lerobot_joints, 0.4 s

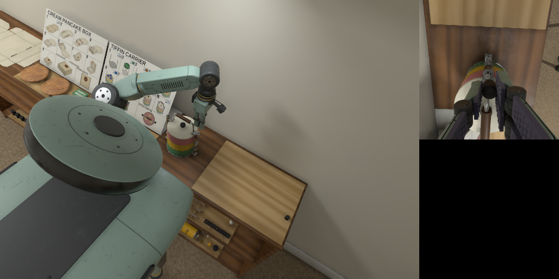R joints -65 111 58 112 57 109 28, 591 16 245, 0 0 -100, -100 -5 0, 15. Torso joints 552. Base. Camera -34 -275 1037, 57 21 -79, 52 -84 15
{"j1.pos": -65.0, "j2.pos": 111.0, "j3.pos": 58.2, "j4.pos": 112.0, "j5.pos": 56.9, "j6.pos": 108.8, "j7.pos": 28.4, "grip.pos": 13, "t1.pos": 551.7, "forward.pos": 0.0, "left.pos": 0.0, "turn_left.pos": 0.0}

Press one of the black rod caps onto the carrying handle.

{"j1.pos": -65.7, "j2.pos": 110.7, "j3.pos": 58.8, "j4.pos": 112.6, "j5.pos": 57.5, "j6.pos": 108.3, "j7.pos": 29.1, "grip.pos": 7, "t1.pos": 552.3, "forward.pos": 0.0, "left.pos": 0.0, "turn_left.pos": 0.0}
